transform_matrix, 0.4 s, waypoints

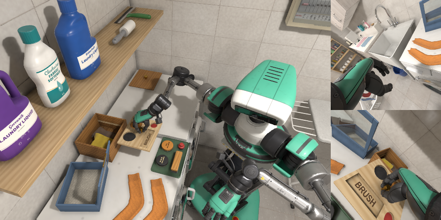R 438 -400 146, 5 -4 -100, 78 -62 6, 4, tips 15 36 124, 24 54 125, 7 55 125, -10 42 56, -22 42 51. L 491 135 223, 10 -1 -100, -100 -1 -10, 29, tips 15 -25 125, 23 -69 125, 6 -69 125, -10 -40 67, -21 -39 59. Base. Camera 819 273 1043, -45 -56 -70, -78 63 0
right matrix: 0.620 0.783 0.048 0.438 0.784 -0.619 -0.036 -0.400 0.002 0.059 -0.998 0.146; gripper: 0.004; thumb: 0.015 0.036 0.124; index: 0.024 0.054 0.125; middle: 0.007 0.055 0.125; ring: -0.010 0.042 0.056; little: -0.022 0.042 0.051
left matrix: 0.010 -0.995 0.096 0.491 -1.000 -0.010 -0.005 0.135 0.006 -0.096 -0.995 0.223; gripper: 0.029; thumb: 0.015 -0.025 0.125; index: 0.023 -0.069 0.125; middle: 0.006 -0.069 0.125; ring: -0.010 -0.040 0.067; little: -0.021 -0.039 0.059
base: 0.000 0.000 0.000

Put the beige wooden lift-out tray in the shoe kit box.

right matrix: 0.617 0.785 0.046 0.486 0.787 -0.616 -0.039 -0.452 -0.002 0.060 -0.998 0.176; gripper: 0.000; thumb: 0.016 0.047 0.121; index: 0.023 0.049 0.123; middle: 0.006 0.051 0.123; ring: -0.010 0.041 0.057; little: -0.021 0.041 0.051
left matrix: 0.010 -0.995 0.096 0.492 -1.000 -0.010 -0.005 0.136 0.006 -0.096 -0.995 0.223; thumb: 0.015 -0.024 0.125; ring: -0.010 -0.040 0.066
